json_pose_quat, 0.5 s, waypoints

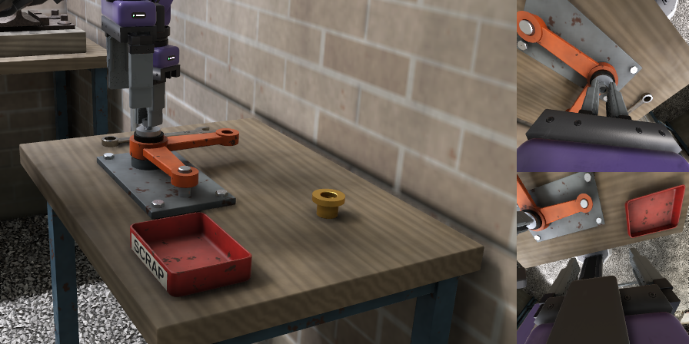R 373 -203 195, 0 0 -100, 0 -100 0, 94. L 457 -23 96, 0 0 -100, -51 86 0, 18. Base. Camera 103 -1148 450, 42 84 -35, 90 -43 5
{"right": {"position": [0.373, -0.203, 0.195], "rotation": [0.000, 1.000, 0.001, 0.000], "gripper": 0.094}, "left": {"position": [0.457, -0.023, 0.096], "rotation": [0.003, 0.265, -0.964, 0.000], "gripper": 0.018}, "base": [0.000, 0.000, 0.000]}

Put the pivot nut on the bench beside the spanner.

{"left": {"position": [0.457, -0.023, 0.099], "rotation": [0.000, 0.699, -0.716, 0.000], "gripper": 0.000}}
